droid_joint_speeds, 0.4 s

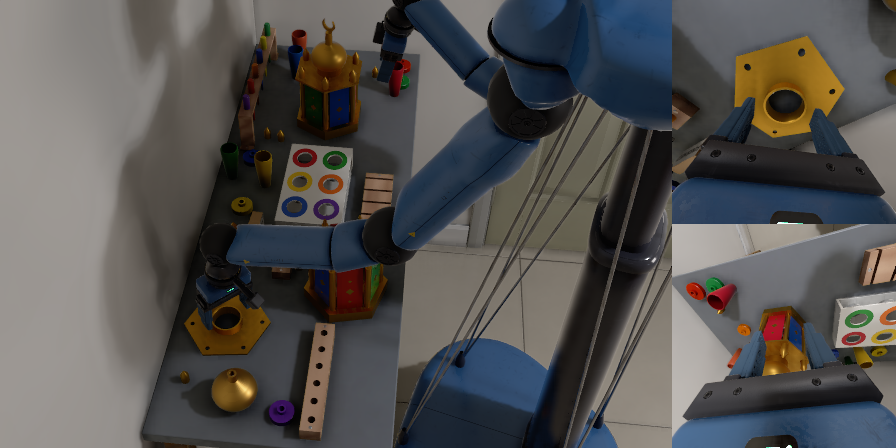R joints 23 4 112 0 -102 -36, 467 -379 213, 22 -9 -97, -21 97 -14, 54. L joints 8 23 57 4 -75 -42, 574 274 43, 9 -5 -99, 54 84 0, 78. Torso joints 815. Base. Camera -1 1154 1404, 24 -63 -73, -93 -36 0

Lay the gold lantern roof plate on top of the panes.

[0.00, 0.00, 0.00, 0.00, 0.00, 0.00, 0.42, 0.00, 0.06, -0.25, 0.00, 0.19, -0.02, 0.17, 0.000, 0.000, 0.000, 0.000]
